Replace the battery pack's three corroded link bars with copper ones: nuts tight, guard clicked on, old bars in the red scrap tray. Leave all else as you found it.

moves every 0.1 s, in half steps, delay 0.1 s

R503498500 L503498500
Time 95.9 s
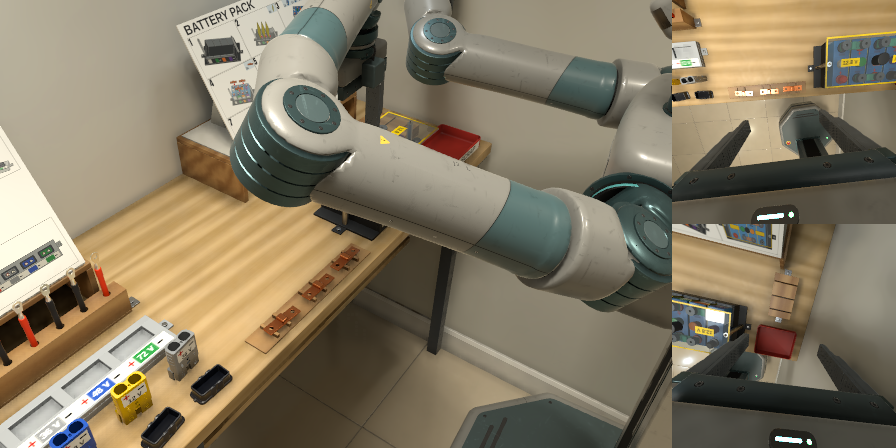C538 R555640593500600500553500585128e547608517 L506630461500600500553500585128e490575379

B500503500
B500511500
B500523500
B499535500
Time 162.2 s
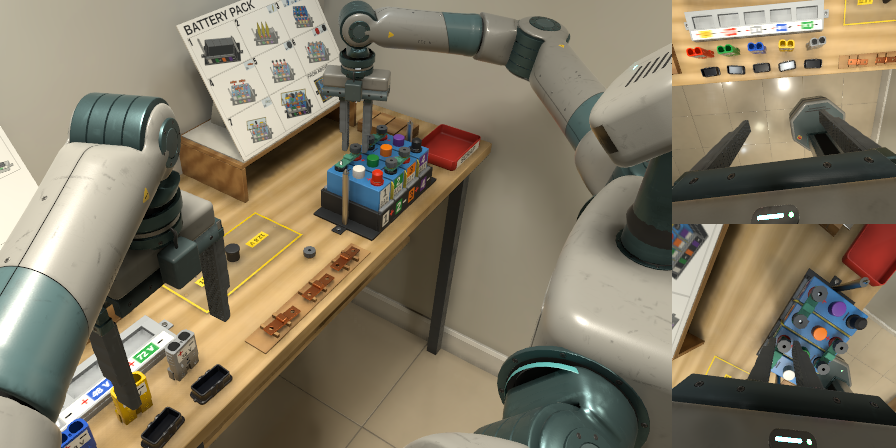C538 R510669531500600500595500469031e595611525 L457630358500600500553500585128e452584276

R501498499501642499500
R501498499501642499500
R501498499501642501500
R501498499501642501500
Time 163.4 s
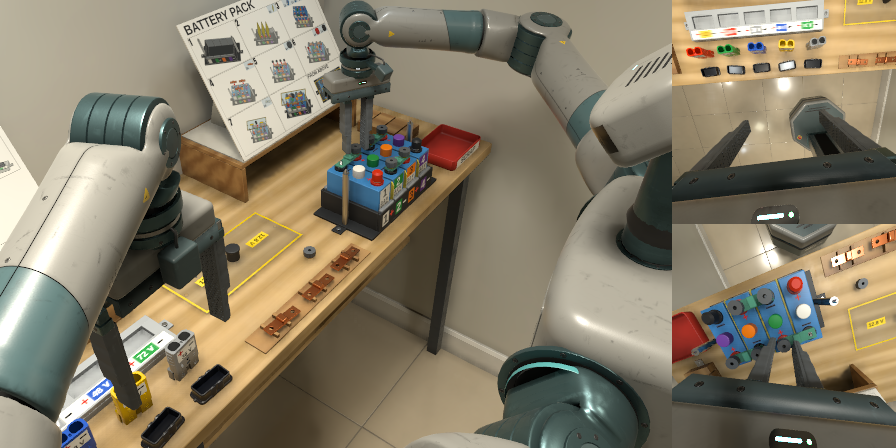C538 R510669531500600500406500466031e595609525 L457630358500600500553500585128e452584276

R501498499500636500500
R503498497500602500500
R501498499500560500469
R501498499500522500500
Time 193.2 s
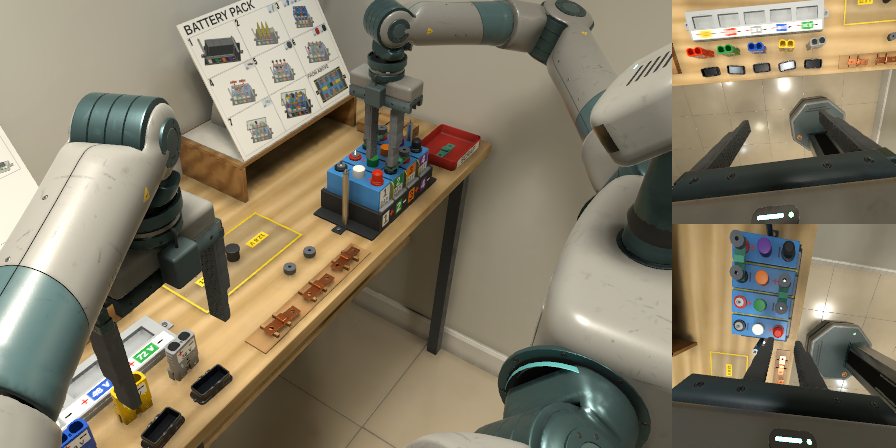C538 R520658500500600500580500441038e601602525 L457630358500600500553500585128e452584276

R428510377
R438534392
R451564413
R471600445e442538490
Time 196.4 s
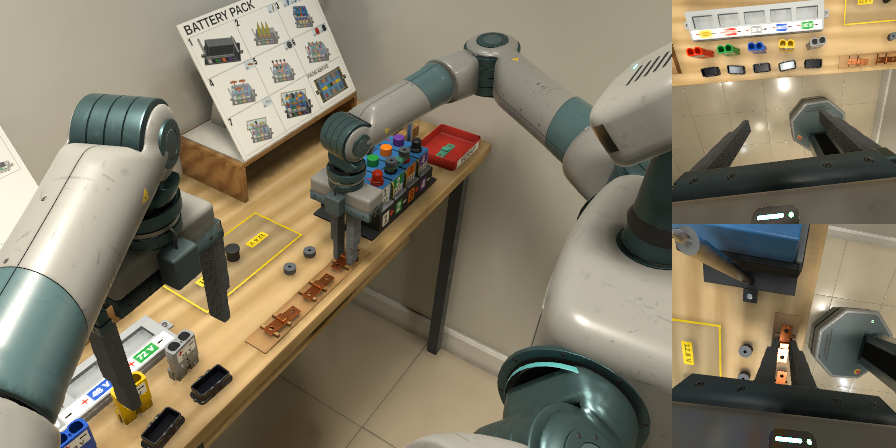C538 R504696473500600500581500441019e574617521 L457630357500600500553500585128e452584276

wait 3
R501482499
R501462499
R500424500e504456499
R501394499
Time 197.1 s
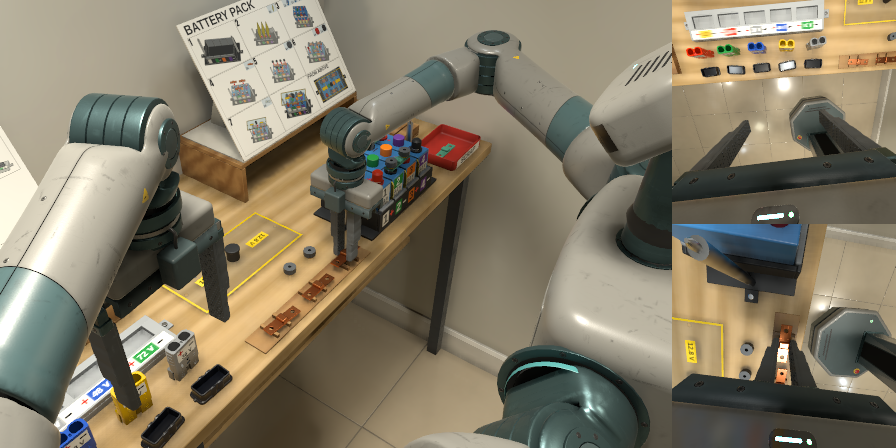C538 R504693473500600500581500441019e574616521 L457630358500600500553500585128e452584276

R500370500
R503362503
R504368521
R504386547e527448499
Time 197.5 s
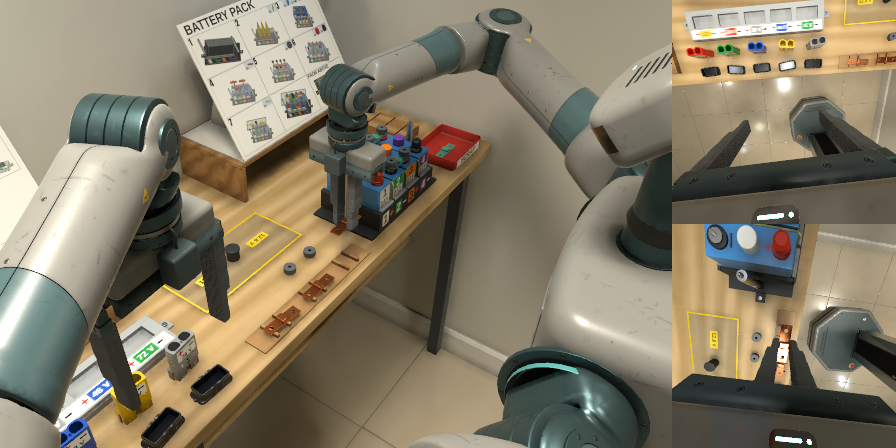C538 R504672474500600500581500441019e575606520 L457630357500600500553500585128e452584276

R505418582e540470506
R505452610e548490512
R506478632500500500500e548508514
R506492640e545516514
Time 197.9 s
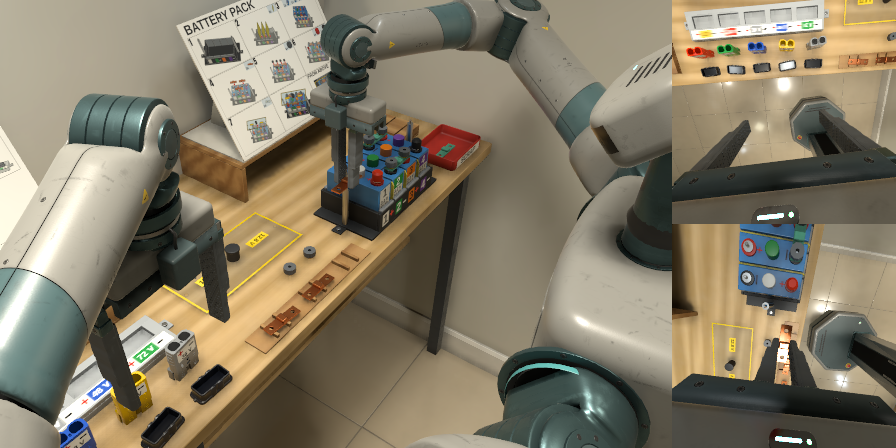C538 R505659487500600500581500441019e581599521 L457630357500600500553500585128e452584276

R506498643e540514512
R506500640
R506506632
R505514616
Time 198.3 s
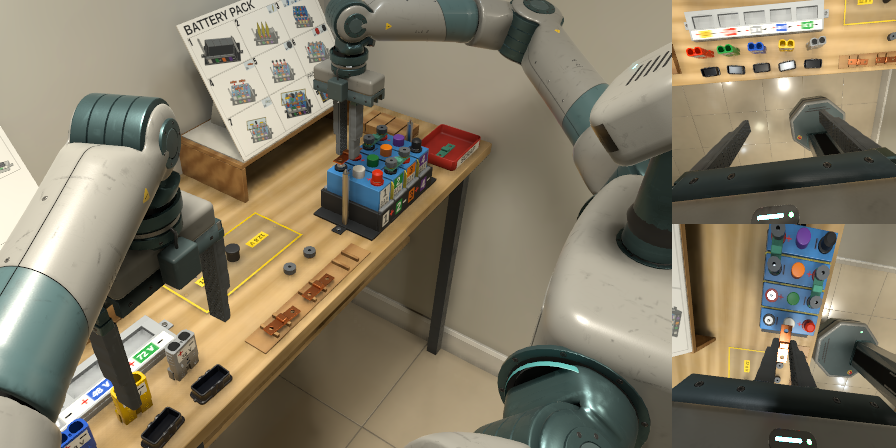C538 R506658511500600499581499441019e589601523 L457630358500600500553500585128e452584276

R505532585
R504546552
R501546524
R501536507
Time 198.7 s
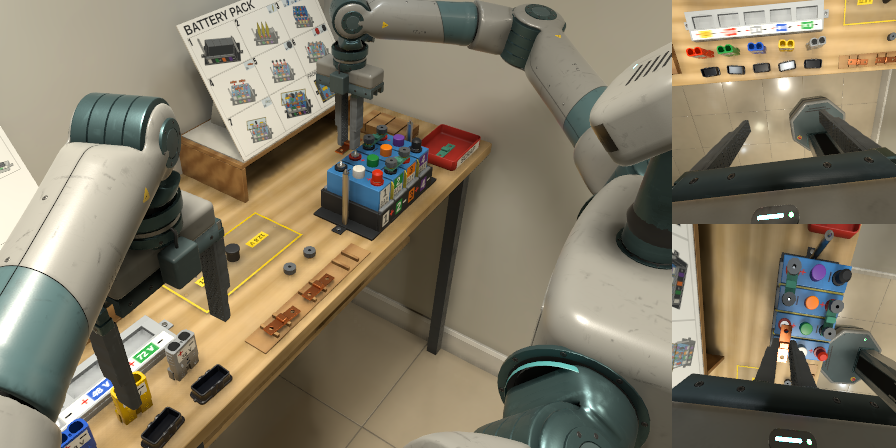C538 R506664525500600500581499441019e591605524 L457630358500600500553500585128e452584276

R500520500
hold
hold
hold
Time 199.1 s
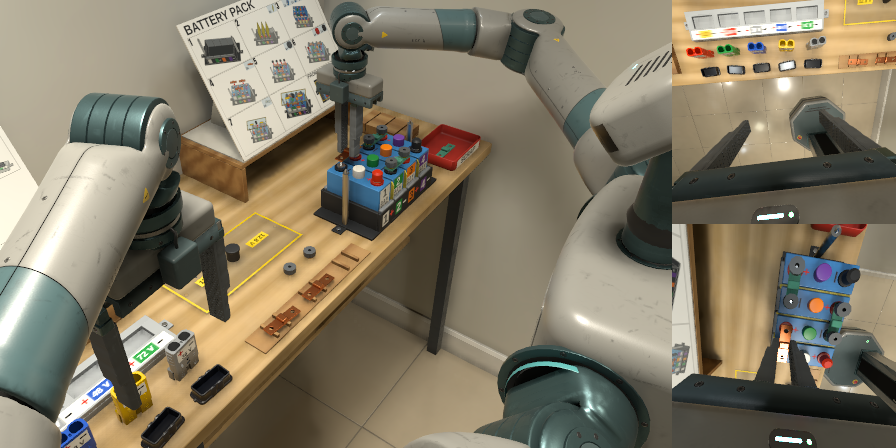C538 R506668526500600500581500441019e591607524 L457630358500600500553500585128e452584276

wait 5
R501502496
R501506496
R501510496
R501512499
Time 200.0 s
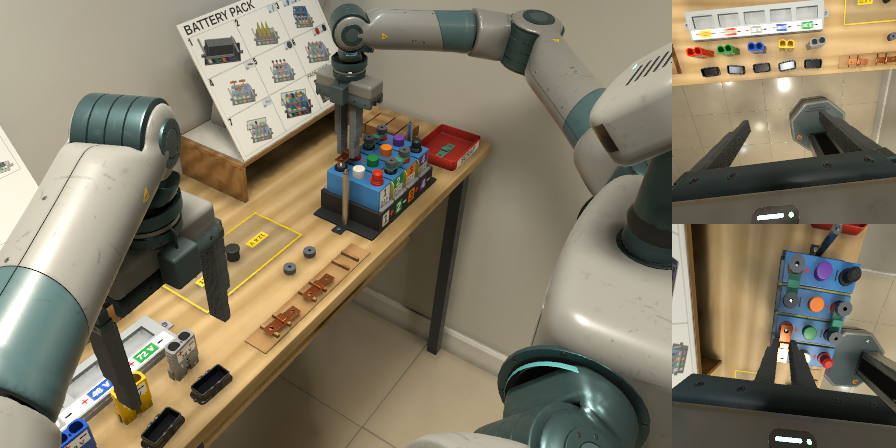C538 R506669525500600500581500441019e591607524 L457630358500600500553500585128e452584276

R501514499
R501514499
R501510499
hold
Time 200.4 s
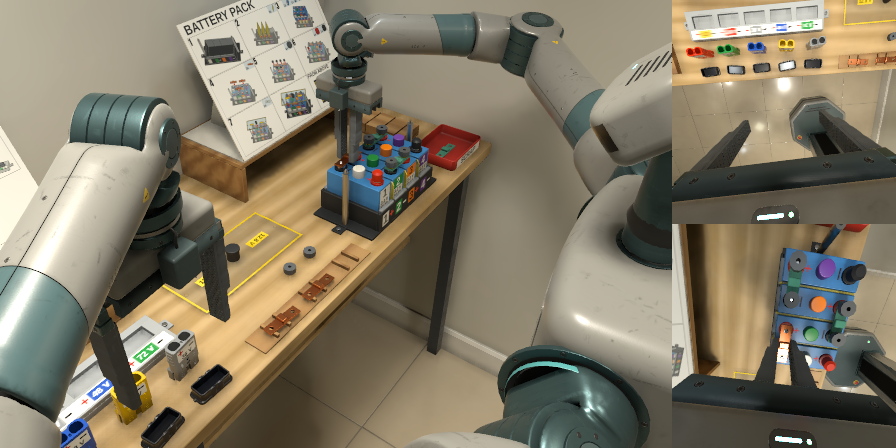C538 R506671525500600500581500441019e591609525 L457630358500600500553500585128e452584276

hold
hold
hold
R501500499499500501515
hold
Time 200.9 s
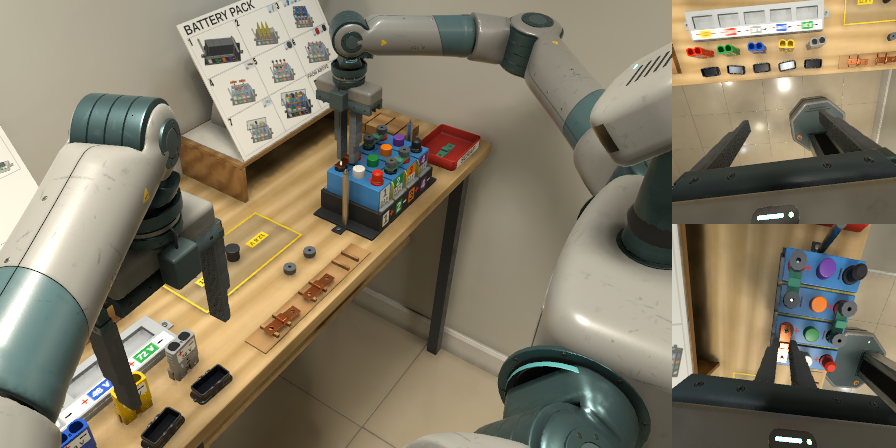C538 R506672525500600500581500441020e591609525 L457630358500600500553500585128e452584276

hold
R501498499500500500500
R503488497
R503474497
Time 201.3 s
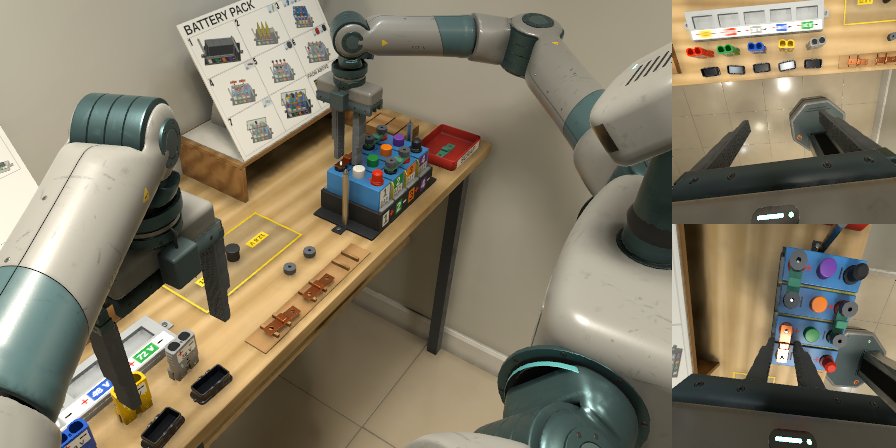C538 R506672525500600500581500441034e592609525 L457630358500600500553500585128e452584276

R508456497500510500500
R518442493500526500500
R531444489500548500500e521470499
R543462483500564500500
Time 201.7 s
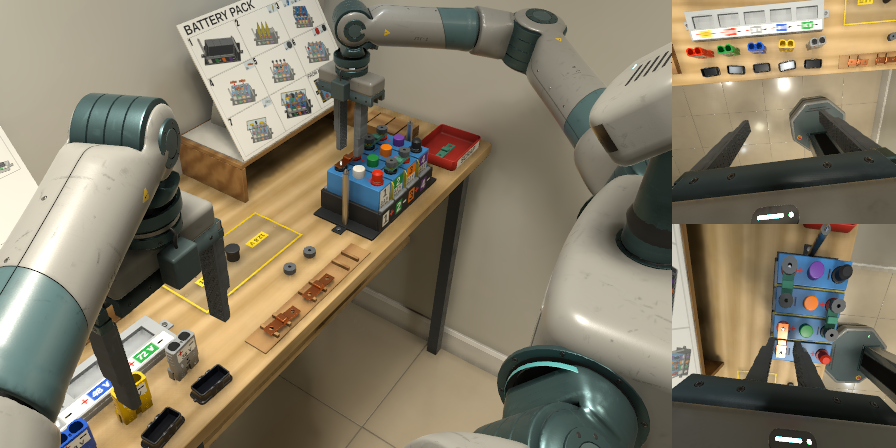C538 R508665525500600500576500435034e592607525 L457630358500600500553500585128e452584276

R551482480500576500500
R555494482500580500500
R555496482500582500500
R555498482500582500500
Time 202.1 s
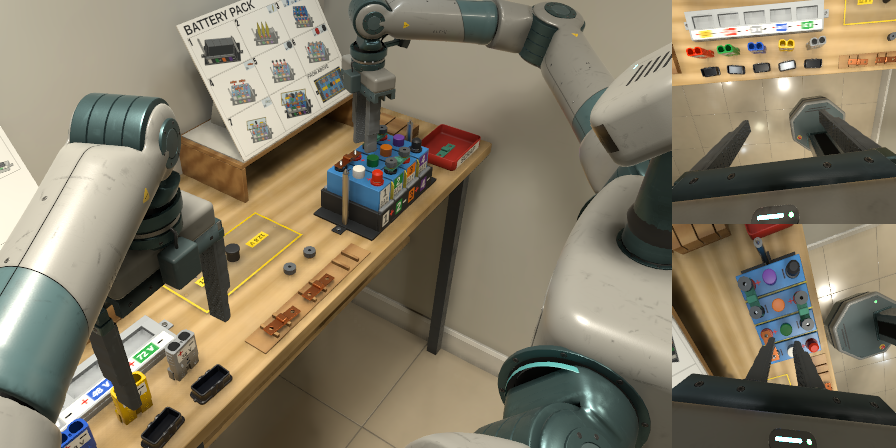C538 R516662522499600500542500409034e600604525 L457630358500600500553500585128e452584276

R554498480499582499500
R552500479499582499500
R547508482499572499500e537502500
R538524485500556500500
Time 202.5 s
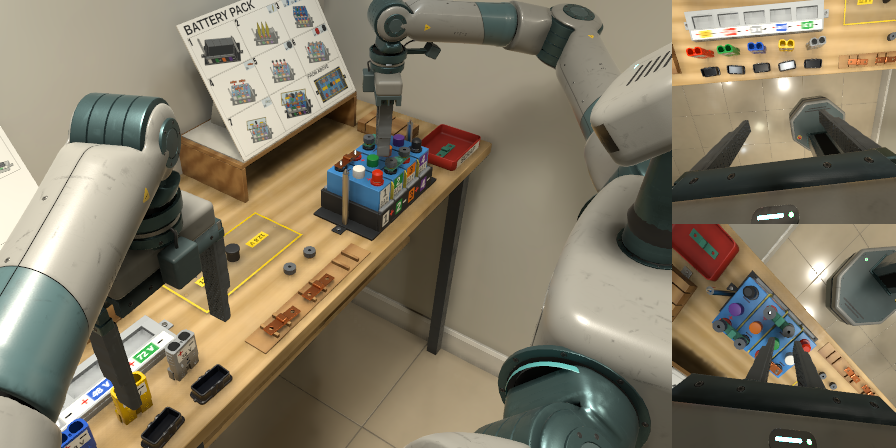C538 R524662519499600500496500400034e608605525 L457630358500600500553500585128e452584276

R524536490500536500500
R514538494
R506528497
R503514497
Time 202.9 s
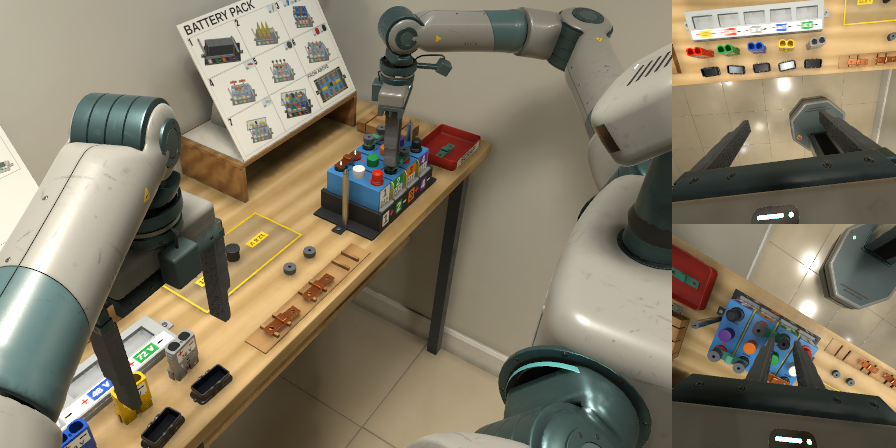C538 R528668517499600500475500403034e613607525 L457630358500600500553500585128e452584276

hold
hold
hold
hold
R500500500500498500466
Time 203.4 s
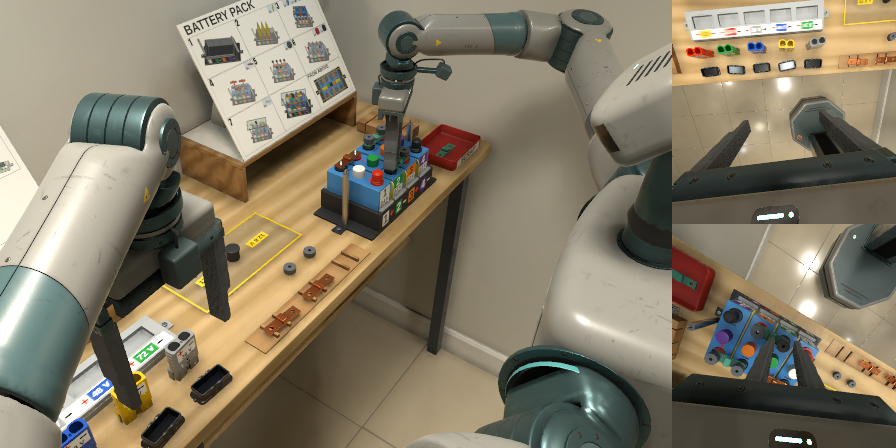C538 R528669517499600500475500403034e614608526 L457630358500600500553500585128e452584276

R500500500500496500500
R500500497500492500500
R500500497500482500500
R500500497500446500500
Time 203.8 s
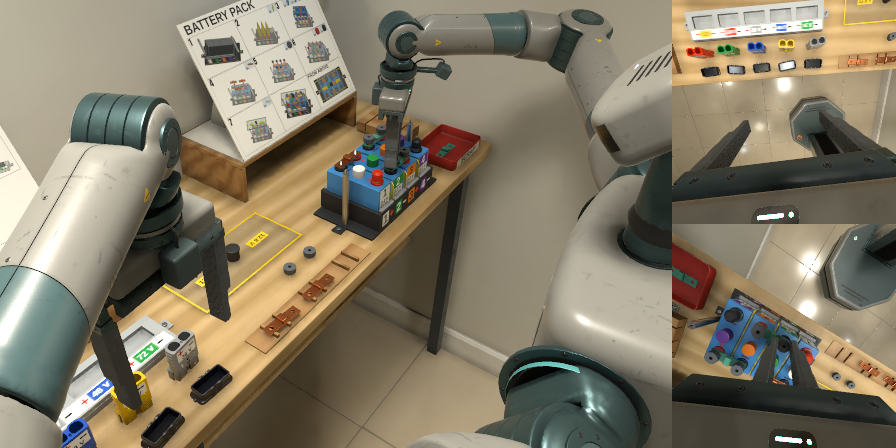C538 R528669517500600500477500403022e613608526 L457630358500600500553500585128e452584276

R500498497500404500500
R500498497500374500500e494500500
R500498497500362500500
R500498497500358500500
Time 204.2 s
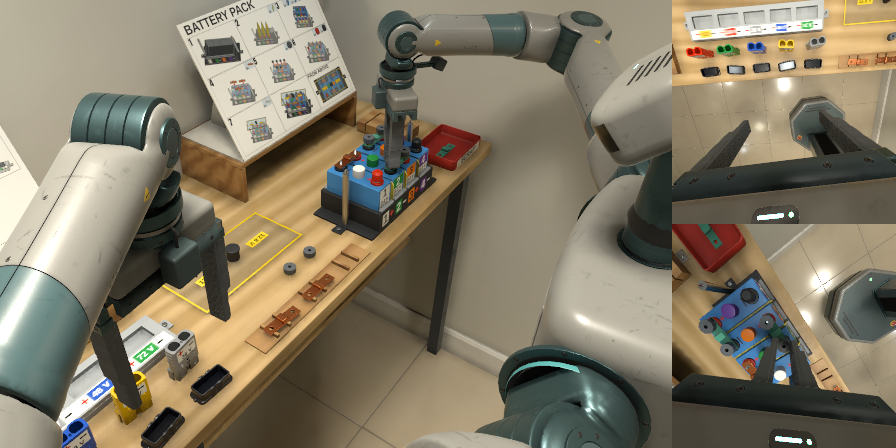C538 R528669517500600500529500404022e613608526 L457630358500600500553500585128e452584276

R500498497500358500500
R500498497500356500500e496504501
R500498497499356501500
R501498496499356501500
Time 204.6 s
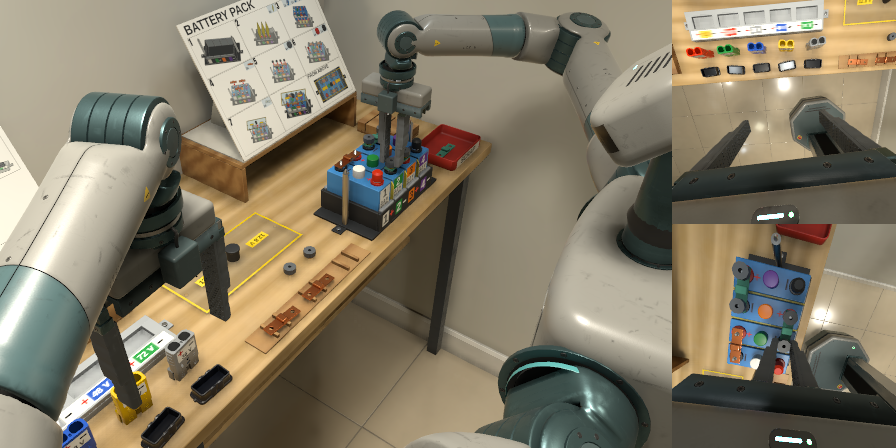C538 R528669518500600500590500456022e613609526 L457630358500600500553500585128e452584276

R501498496499358501500
R501498496500358500500e494500500
R501498496500358500500
R501498496499358501500
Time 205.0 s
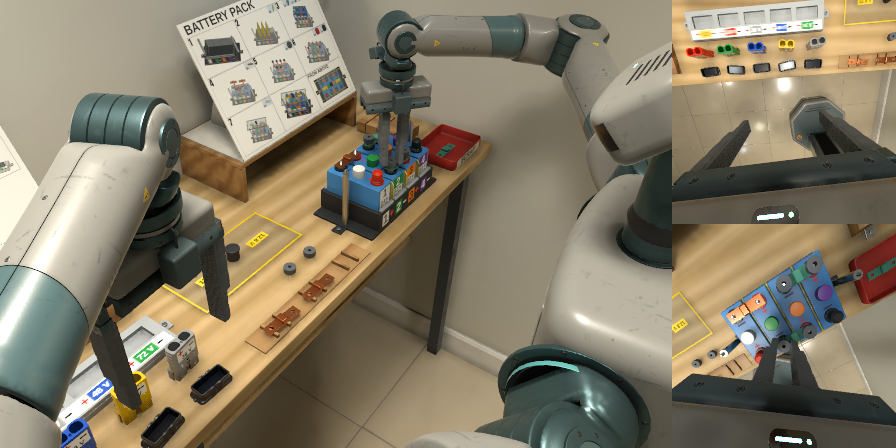C538 R528669518500600500593500536022e613610526 L457630358500600500553500585128e452584276

R501498496497358500500
R503498497499356499500
R503498497500364500500e494500500
R503498497500404500500
